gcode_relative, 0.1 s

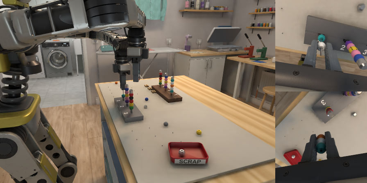R 432 -135 1017, 0 0 -100, 45 89 0, 17. L 419 55 923, -1 1 -100, 0 -100 -1, 17. Base. Camera 228 -818 1213, 28 90 -33, 96 -29 0

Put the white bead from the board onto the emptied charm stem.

T1 G91 G1 X0.0 Y0.0 Z0.0 A0.0 B0.0 C0.0 S0.0
T2 G91 G1 X-0.2 Y0.4 Z-7.5 A0.0 B0.0 C0.0 S0.3
